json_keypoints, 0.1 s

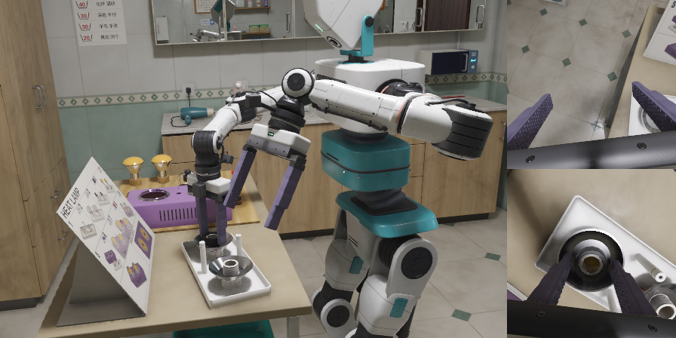R 510 54 66, 0 0 -100, -51 86 0, 62. L 490 403 269, 47 17 -87, 34 -94 0, 128. Base. Camera 697 1232 625, -24 -92 -30, -96 26 -4
{"right": {"points": [510.3, 53.9, 186.3, 531.1, 19.1, 66.1, 489.4, 89.8, 66.5]}, "left": {"points": [433.7, 382.1, 373.1, 515.4, 333.4, 269.0, 464.7, 472.5, 269.4]}, "base": [0.0, 0.0, 0.000]}

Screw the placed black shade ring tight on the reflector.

{"right": {"points": [510.3, 53.9, 186.4, 520.9, 36.2, 66.3, 499.5, 72.6, 66.5]}}
